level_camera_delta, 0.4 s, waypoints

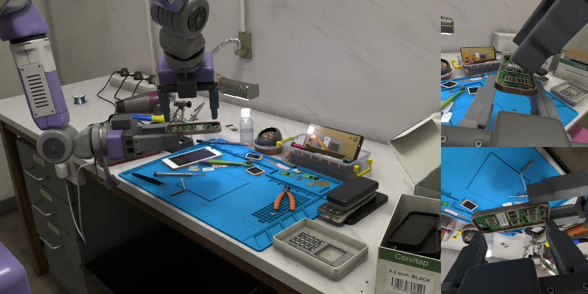R -72 277 873, -2 88 47, -100 0 -4, 78. L -109 326 878, 100 0 4, 4 0 -100, 47. Camera 463, -2 37 93, 100 5 0

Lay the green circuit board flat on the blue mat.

R502520502500499500500 L500500500500500500490
